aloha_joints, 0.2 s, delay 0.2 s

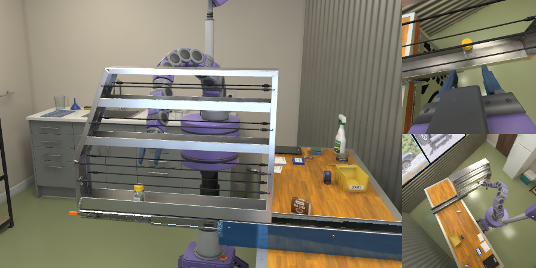R joints 95 15 24 25 -26 -2 -26, -149 -649 277, 2 -71 -70, -100 -3 0, 58. Torso joints 356. Base. Camera 400 -2164 800, -20 95 -25, 98 21 0
[1.662, 0.260, 0.414, 0.437, -0.461, -0.043, -0.461, 0.62, 0.356, 0.000, 0.000, 0.000]

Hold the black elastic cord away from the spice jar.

[1.601, 0.273, 0.477, 0.425, -0.520, -0.052, -0.482, 0.62, 0.356, 0.000, 0.000, 0.000]
